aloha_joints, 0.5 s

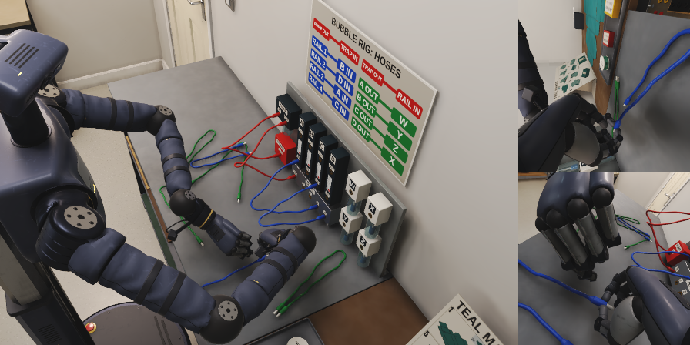R joints 56 43 -71 76 106 -69 -67, 508 -191 55, -15 0 -99, 0 100 0, 0, tips 18 36 106, 19 56 108, 7 45 63, -10 43 56, -22 42 51. L joints 62 7 -100 102 6 -57 13, 460 -164 107, 73 0 -68, 0 100 0, 11, tips 15 -28 124, 15 -66 125, 6 -43 74, -10 -40 66, -22 -39 60. Torso joints 791. Base. Camera 170 -858 1157, 30 64 -71, 90 -43 0
[1.086, 0.125, -1.746, 1.788, 0.102, -0.988, 0.227, 0.12, 0.015, -0.028, 0.124, 0.015, -0.066, 0.125, 0.006, -0.043, 0.074, -0.010, -0.040, 0.066, -0.022, -0.039, 0.060, 0.973, 0.749, -1.246, 1.326, 1.847, -1.204, -1.166, 0.00, 0.018, 0.036, 0.106, 0.019, 0.056, 0.108, 0.007, 0.045, 0.063, -0.010, 0.043, 0.056, -0.022, 0.042, 0.051, 0.791, 0.000, 0.000, 0.000]

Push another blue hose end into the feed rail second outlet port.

[1.069, 0.093, -1.749, 1.760, 0.082, -0.993, 0.233, 0.12, 0.015, -0.028, 0.124, 0.015, -0.066, 0.125, 0.006, -0.043, 0.074, -0.010, -0.040, 0.066, -0.021, -0.039, 0.060, 0.972, 0.749, -1.245, 1.326, 1.846, -1.202, -1.165, 0.00, 0.020, 0.051, 0.098, 0.022, 0.042, 0.099, 0.007, 0.045, 0.063, -0.011, 0.042, 0.056, -0.021, 0.042, 0.051, 0.791, 0.000, 0.000, 0.000]
